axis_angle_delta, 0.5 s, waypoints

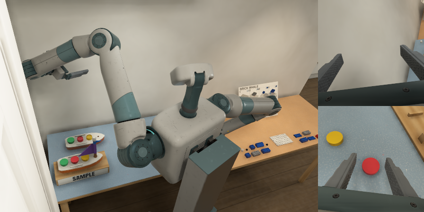R 262 -350 50, 50 55 -68, 74 -68 -1, 64. L 667 159 640, 30 -91 -27, -90 -18 -41, 128. Camera -400 642 1317, 54 -56 -63, -65 -75 11

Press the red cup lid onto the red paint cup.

right position: -0.6 -0.9 -0.8; rotation: -0.64 -0.31 -0.70 0.8
left position: 0.0 0.0 0.0
